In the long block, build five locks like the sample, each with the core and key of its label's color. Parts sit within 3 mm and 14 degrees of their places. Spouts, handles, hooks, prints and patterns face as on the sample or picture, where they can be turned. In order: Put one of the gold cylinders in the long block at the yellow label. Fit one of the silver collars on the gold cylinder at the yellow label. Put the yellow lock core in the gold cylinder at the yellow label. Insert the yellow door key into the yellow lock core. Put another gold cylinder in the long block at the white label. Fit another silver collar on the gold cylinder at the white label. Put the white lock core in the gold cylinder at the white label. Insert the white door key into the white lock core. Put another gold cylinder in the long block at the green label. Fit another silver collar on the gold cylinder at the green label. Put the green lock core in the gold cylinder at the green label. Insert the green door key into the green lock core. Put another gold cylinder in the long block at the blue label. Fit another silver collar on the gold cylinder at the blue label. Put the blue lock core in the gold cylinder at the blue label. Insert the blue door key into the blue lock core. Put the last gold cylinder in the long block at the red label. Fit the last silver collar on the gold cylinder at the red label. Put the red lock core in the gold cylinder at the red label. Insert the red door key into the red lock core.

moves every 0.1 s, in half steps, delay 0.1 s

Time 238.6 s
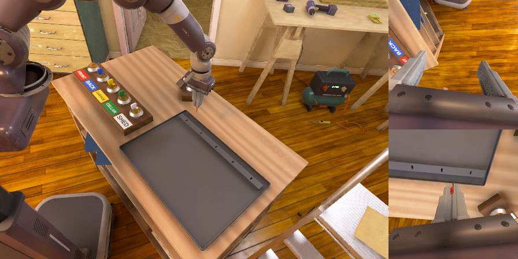C549 R508651406501600499417502556005e462546387 L328618424500600499401500489094e315503387

R401498565500506503500
R401498565500506503500
R400498563501506502500
R400500563501506502500
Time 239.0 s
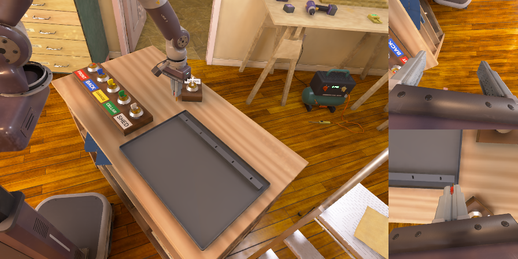C549 R488651420501600499420501559005e453539396 L328618424500600499401500489094e316503387

R402498564501506502500
R404498565501506502500
R401498565501506502500
R401498565
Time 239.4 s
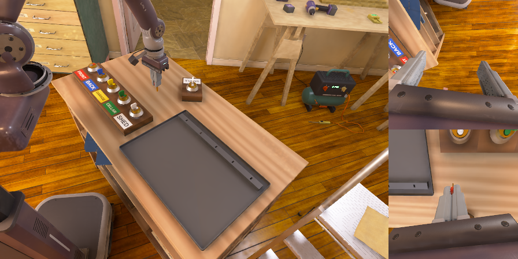C549 R468651434501600499422501563005e441536405 L328618424500600499401500489094e316503387

R401498565501504502500
R401498565501506502500
R401498565501506502500
R402498564501506502500
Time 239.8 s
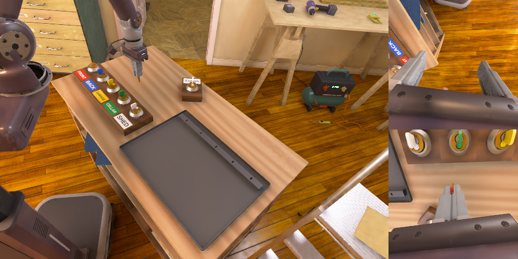C549 R447651448501600499425502566005e429535414 L328618424500600499401500489094e316503387

R402498564501506502500
R401498565501506502500
R401498565501506502500
R399498566501506502500
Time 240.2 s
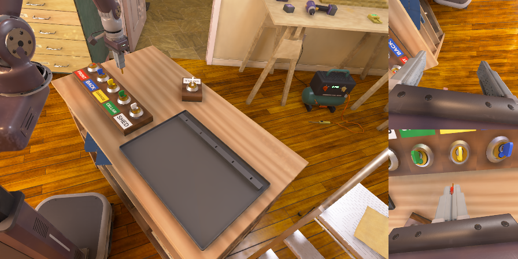C549 R427651461501600499427502569005e416537422 L328618424500600499401500489094e316503387

R401498565501506502500
R402498566501506502500
R404500565501506502500
R406504561501506502500
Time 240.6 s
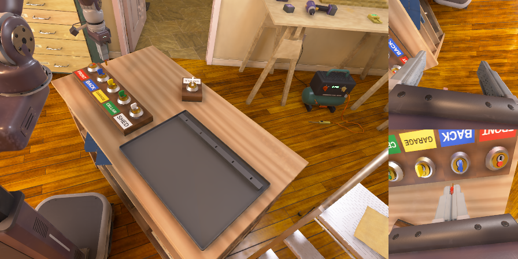C549 R407651475501600499431502572005e404542428 L328618424500600499401500489094e316503387

R409510559
R419522553501504502500
R435534543501504502500
R458538528
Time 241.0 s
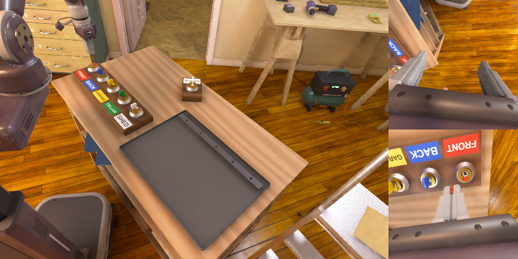C549 R389655486501600498433502574005e393551434 L328618424500600499401500489094e316503387

R478534514
R494520505
hold
hold
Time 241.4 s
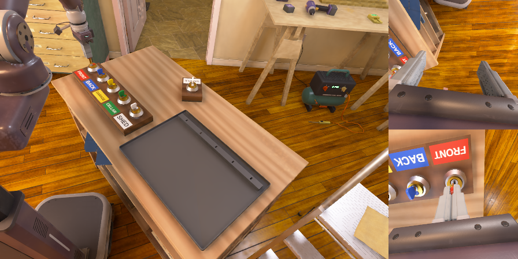C549 R385661489500600499433501575005e390560436 L328618424500600499401500489094e316503386

hold
R499498498
R497502500500502500500
R497506500
R499508498
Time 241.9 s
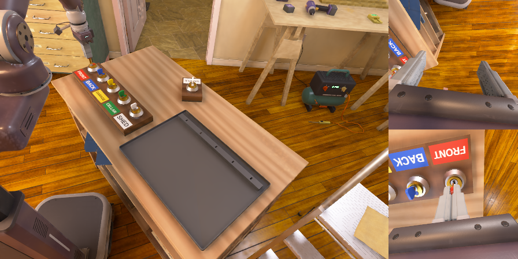C549 R385661490500600499434501575005e390560436 L328618424500600499401500489094e316503387

R500508500
R500508500
R499508498
R499510496
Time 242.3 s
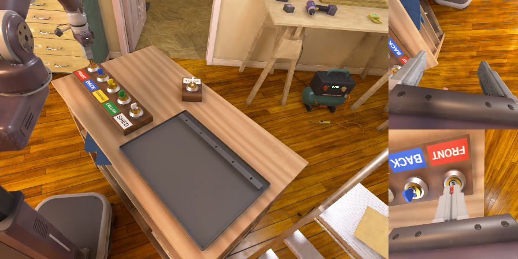C549 R385664490500600499434501575005e390562437 L328618424500600499401500489094e316503387

R499510496
R500512497
R500512497
R499514496
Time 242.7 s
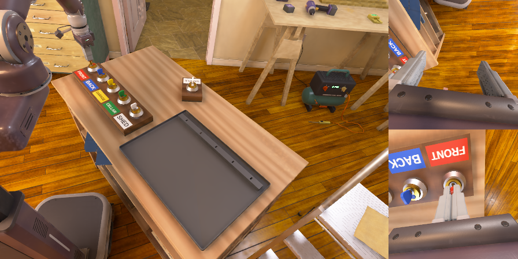C549 R385665490500600499434501575005e390564437 L328618424500600499401500489094e316503387

R499516496
R499518496
R499516496
R499516496
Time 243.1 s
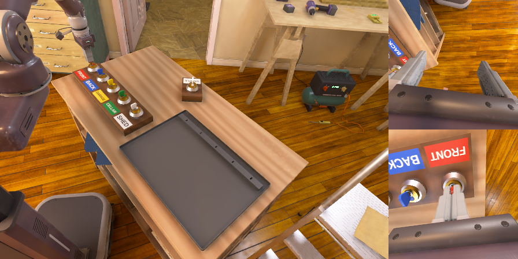C549 R385667490500600499434501575005e390566437 L328618424500600499401500489094e316503387

R499516496
R500518497
R500516497
R499516496
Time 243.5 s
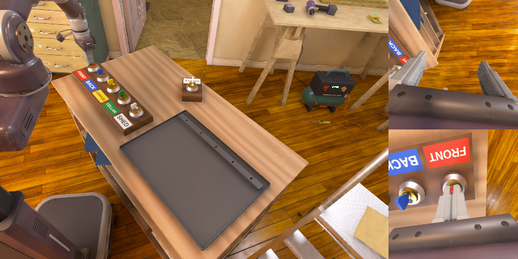C549 R385669490500600499434501575005e390568437 L328618424500600499401500489094e316503387

R499518496
R500516497
R500510497
R499506496
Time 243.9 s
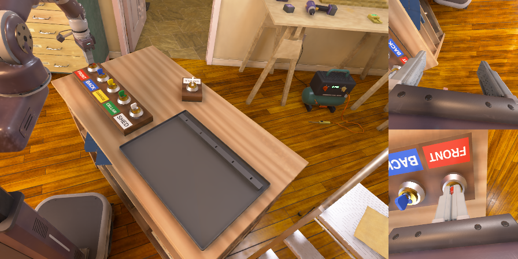C549 R385669490500600499434501575005e390569437 L328618424500600499401500489094e316503387

R499504496
hold
hold
R500498497
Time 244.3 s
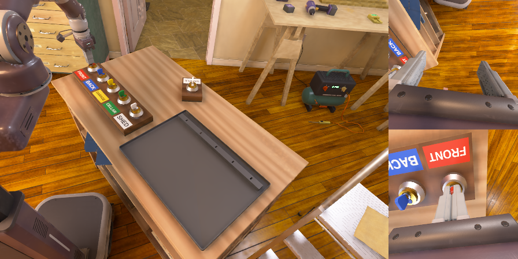C549 R385669490500600499434501575005e389568437 L328618424500600499401500489094e316503387

R500498497500500500500
hold
hold
R499498498500500500511
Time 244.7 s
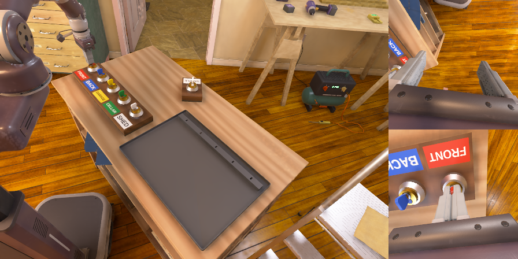C549 R385669490500600499434501575005e390568437 L328618425500600499401500489094e316503387

hold
hold
hold
R500496497
R500488497
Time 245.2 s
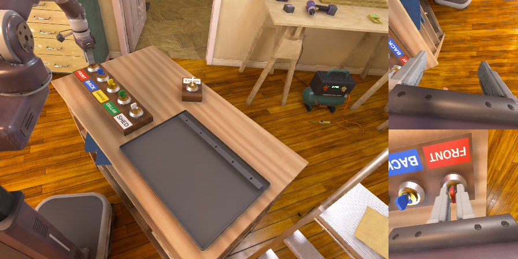C549 R385669490500600499434501575016e389568437 L328618424500600499401500489094e316503386

R499478496500500500515
R498454497
R495432494500500500527
R482416484
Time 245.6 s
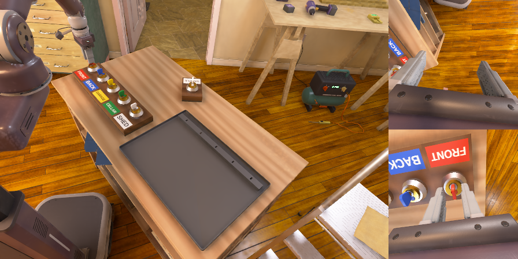C549 R385665490500600499434501575031e390563437 L328618424500600499401500489094e316503386

R469414471500500500519
R451426454
R437444442500500500513
R432462439
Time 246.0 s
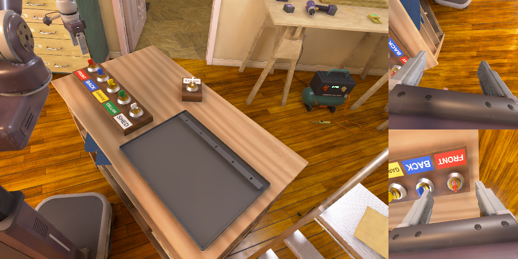C549 R379648485500600500434500575077e386546432 L328618424500600499401500489094e316503387

R434474442497500500504
R450484455
R468492469
R485496484
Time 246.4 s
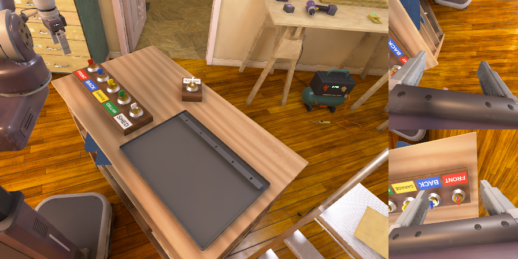C549 R366642474501600500434501575094e379537425 L328618424500600499401500489094e316503387

hold
hold
hold
hold
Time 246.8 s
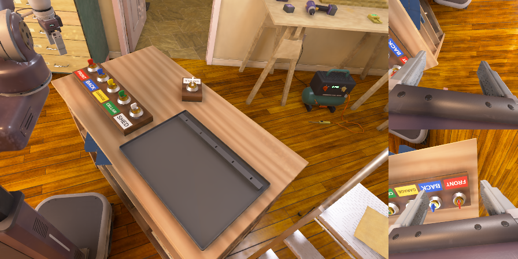C549 R364642472500600499434501575094e378536424 L328618424500600499401500489094e316503387

hold
hold
hold
hold
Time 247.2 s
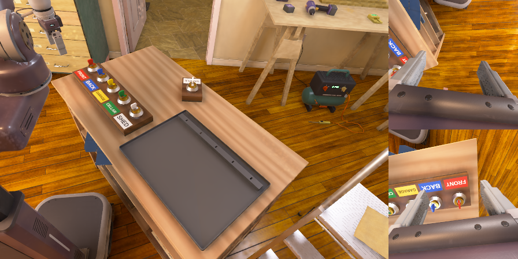C549 R364642472500600499434501575094e378536424 L328618424500600499401500489094e316503387

hold
hold
hold
hold
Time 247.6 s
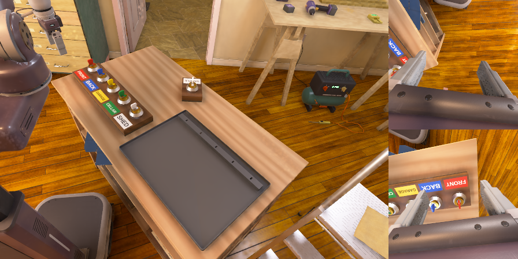C549 R364642472500600499434501575094e378536424 L328618424500600499401500489094e316503387

done
